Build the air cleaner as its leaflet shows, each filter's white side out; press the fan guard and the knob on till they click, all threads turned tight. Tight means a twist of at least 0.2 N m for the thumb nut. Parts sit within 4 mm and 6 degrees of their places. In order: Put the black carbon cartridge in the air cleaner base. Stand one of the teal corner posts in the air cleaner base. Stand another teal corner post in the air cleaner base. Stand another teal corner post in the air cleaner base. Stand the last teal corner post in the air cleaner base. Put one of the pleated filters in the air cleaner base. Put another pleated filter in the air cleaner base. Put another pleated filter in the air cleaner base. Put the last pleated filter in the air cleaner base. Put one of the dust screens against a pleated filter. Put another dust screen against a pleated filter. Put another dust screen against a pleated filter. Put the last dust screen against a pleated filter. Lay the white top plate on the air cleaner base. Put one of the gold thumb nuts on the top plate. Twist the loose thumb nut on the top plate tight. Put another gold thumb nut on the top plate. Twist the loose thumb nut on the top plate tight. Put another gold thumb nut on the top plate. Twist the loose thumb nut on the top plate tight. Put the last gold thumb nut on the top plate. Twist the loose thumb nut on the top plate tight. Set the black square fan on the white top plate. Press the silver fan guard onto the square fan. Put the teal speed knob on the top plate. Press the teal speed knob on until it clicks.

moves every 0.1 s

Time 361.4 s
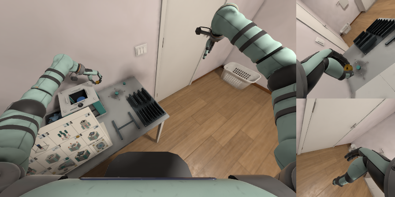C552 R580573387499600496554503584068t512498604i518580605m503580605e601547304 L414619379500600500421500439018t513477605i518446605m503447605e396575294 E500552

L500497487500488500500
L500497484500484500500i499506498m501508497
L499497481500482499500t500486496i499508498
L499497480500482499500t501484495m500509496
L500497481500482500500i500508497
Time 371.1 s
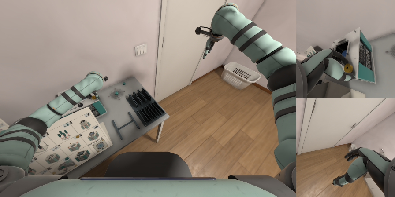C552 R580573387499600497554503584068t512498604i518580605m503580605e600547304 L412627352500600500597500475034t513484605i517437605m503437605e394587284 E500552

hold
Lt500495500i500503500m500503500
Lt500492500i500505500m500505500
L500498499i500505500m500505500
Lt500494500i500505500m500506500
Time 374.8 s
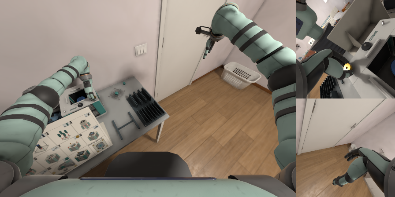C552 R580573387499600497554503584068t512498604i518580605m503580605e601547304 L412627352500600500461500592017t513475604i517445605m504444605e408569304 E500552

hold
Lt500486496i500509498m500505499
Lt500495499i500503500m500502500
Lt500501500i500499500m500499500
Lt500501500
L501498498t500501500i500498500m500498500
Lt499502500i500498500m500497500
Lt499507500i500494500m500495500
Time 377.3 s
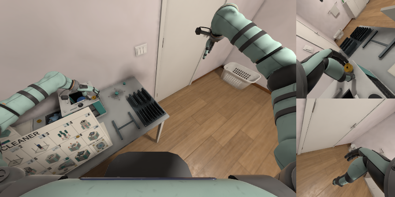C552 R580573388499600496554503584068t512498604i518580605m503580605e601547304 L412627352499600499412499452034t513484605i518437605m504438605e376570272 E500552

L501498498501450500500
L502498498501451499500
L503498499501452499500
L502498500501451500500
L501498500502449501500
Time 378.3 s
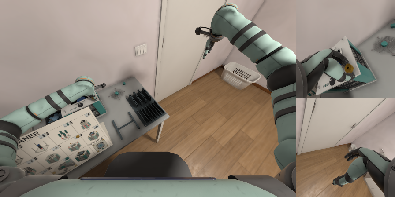C552 R580573388499600497554503584068t512498604i518580605m503580605e600547304 L412627352502600500574499433034t513484605i518437605m504438605e384580278 E500552

L501498500500461502500
L501498500500476502500
hold
L500498498
L500498498500500500500
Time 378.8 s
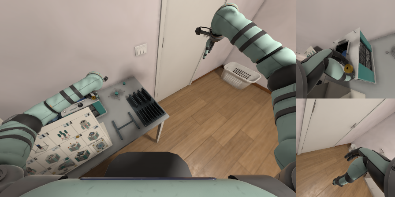C552 R580573387499600497554503584068t512498604i518580605m503580605e600547304 L412627352500600500597501474034t513484605i518437605m504438605e391583285 E500552

Lt500497500i500502500m500502500
Lt500494500i500507500m500505500
Li500504500
Lt500495500i500505500m500505500
Lt500495500i500505500m500505500
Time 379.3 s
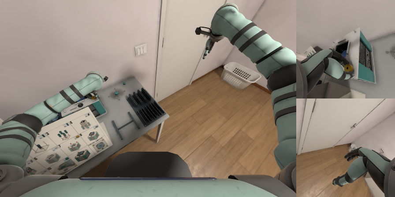C552 R580573388499600496554503584068t512498604i518580605m503580605e600547304 L412627352500600500597500474023t513479605i518442605m504443605e392583285 E500552

Lt500498500i500502500m500501500
Lt500491498i500504499m500501499
Lt501485495i499508497m500503498
Lt501483494i499510497m500505498
Lt501483494
L500498498500501500500i500511496m500505498
L500498498500514500500
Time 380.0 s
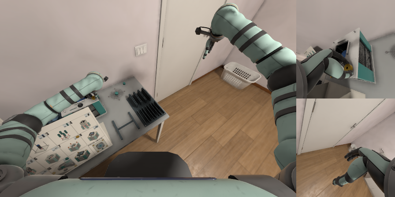C552 R580573387499600496554503584068t512498604i518580605m503580605e600547304 L413627352500600500596500474018t513475604i518445605m503445605e391583285 E500552

L500498498500530500500
L500498498500541500500i499510497
L499498498500548499500
L499498498500551499500
L499498498501551500500
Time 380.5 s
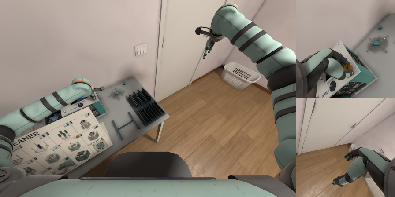C552 R580573387499600497554503584068t512498604i518580605m503580605e601547304 L413627352500600499551499414017t514475604i518445605m503445604e379577273 E500552

L500499499501551499500
L500499499500552499500
L500498498500551499500
L499498499500549499500
L499499500500548499500
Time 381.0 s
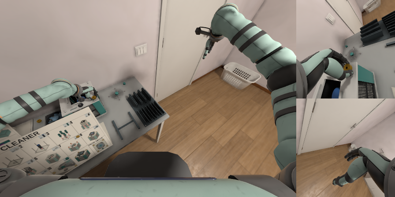C552 R580573388499600497554503584068t512498604i518580605m503580605e601547304 L413627352499600499467499405017t514474604i518445605m503444604e372566267 E500552

L499498500501549499500
L500498500501551499500t498485495
L500498500500551499500
L501498500500551499500
L501498500500551499500
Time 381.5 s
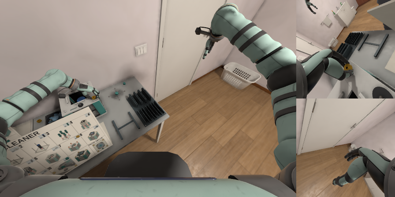C552 R580573388500600497554503584068t512498604i518580605m503580605e601547305 L412627352500600500402500480017t514475604i518445605m503445604e381571279 E500552

L501498500500551500500
L502498500500551501500
L502498500500551501500
L502498500500551501500
L503498499500547501500
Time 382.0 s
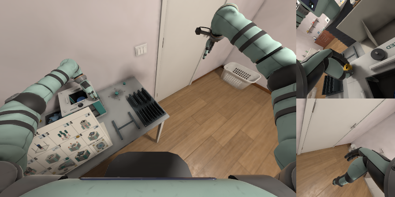C552 R580573388500600497554503584068t512498604i518580605m503580605e601547304 L412627352501600500421501562017t514475604i518445605m503445604e400570299 E500552

L503498499500541501500
L502497499499526501500
L502497499499510501500
hold
hold
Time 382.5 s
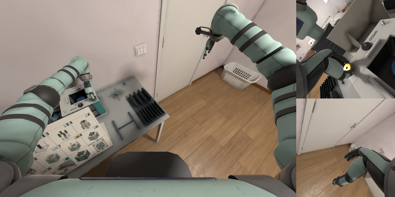C552 R580573387499600497554503584068t512498604i518580605m503580605e601547304 L412627352500600499461501592017t514475604i518445605m503445604e408568305 E500552

Lt498490497i500506498m500503499
Lt500498500i500501500m500501500
Lt500501500i500499500m500499500
Lt500501500i500499500m500498500
L502498498t499502500i500498500m500498500
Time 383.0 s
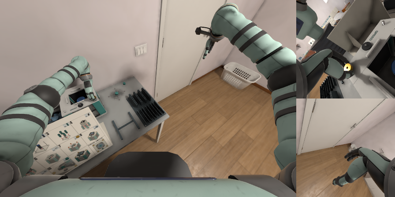C552 R580573387499600497554503584068t512498604i518580605m503580605e601547304 L412627352500600499461501592021t514477604i518443605m503443605e408568305 E500552

Lt499502500i500498500m500497500
Lt499506500i500495500m500496500
Lt499507500m500496500
Lt499505500
Lt500502500
hold
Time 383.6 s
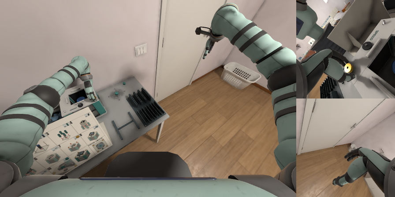C552 R580573387499600497554503584068t512498604i518580605m503580605e601547304 L413627352500600499461501592033t513484604i518438605m503438605e408568305 E500552

hold
L500498498501494500500
L500498498501480500500
L500498498500465500500
L500498498500456500500
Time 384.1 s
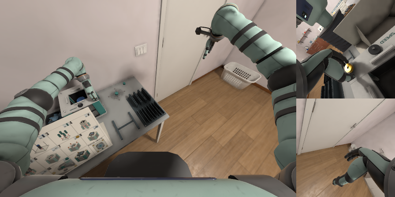C552 R580573387499600496554503584068t512498604i518580605m503580605e600547304 L412627352499600499429500571034t513484604i518438605m503438605e403569301 E500552

L500499497500451499500
L500498497501449499500e460505465
L499498498501449499500
L500498498501449499500
L501498499501449499500
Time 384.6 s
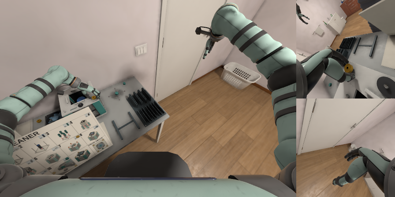C552 R580573387499600496554503584068t512498604i518580605m503580605e601547304 L413627352499600500400499492034t513484604i518438605m503438605e383571282 E500552

L501498499501450499500
L501499499501449499500
L501499498501449499500
L501498498501450499500
L502498498501451499500
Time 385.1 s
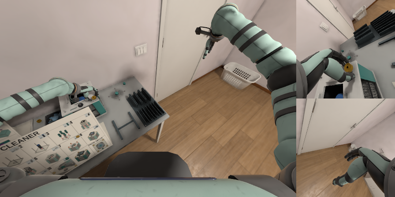C552 R580573388499600496554503584068t512498604i518580605m503580605e601547304 L412627352499600499457499410034t513484604i518438605m503438605e372564268 E500552

L503498499501452500500
L502498500501451500500
L501498500501449500500
L500498500501449501500
L500498500501449501500
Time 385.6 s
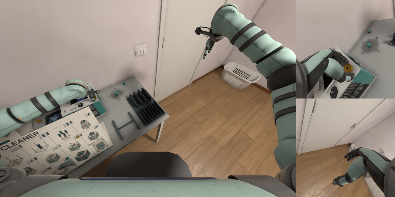C552 R580573388499600496554503584068t512498604i518580605m503580605e601547304 L413627352501600500540499408034t513484604i518438605m503438605e376572271 E500552

L501498500500449502500
L501499499499451502500
L501498499500456502500e528512528
L501498499500465502500
L501498499499482501500
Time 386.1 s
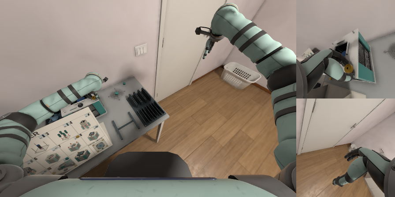C552 R580573387499600496554503584068t512498604i518580605m503580605e600547304 L412627352500600501596500472034t513484604i518438605m503438605e389580285 E500552

hold
L500498498500499501500
hold
hold
L500499499t500496500i500503500m500503500
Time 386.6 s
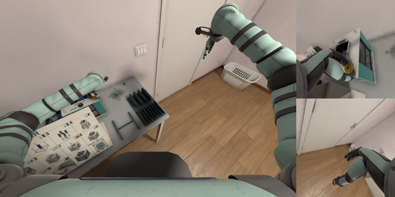C552 R580573388499600497554503584068t512498604i518580605m503580605e601547304 L413627352500600500597501474033t513484604i518438605m503438605e391580286 E500552

Lt500495500i500504500m500504500
Lt499495500i500504500m500504500
Lt499496500i500504500m500504500
Lt500496500i500504500m500504500
Lt500496500i500504500m500504500
Lt500498499i500502499m501500500
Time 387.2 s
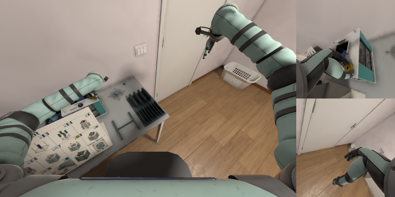C552 R580573387499600496554503584068t512498604i518580605m503580605e601547304 L413627352499600500597501474021t513478604i518444605m504444605e391580286 E500552

Lt501493498i499505498m500501499
Lt501487497i499508498m500503499
Lt501487496i499508498
Lt501487496i500509498m500504499
Lt501486496i500510497m500505498
L500499498500505500500
L500499498500519500500t501486496i499510497
L499499498500533499500
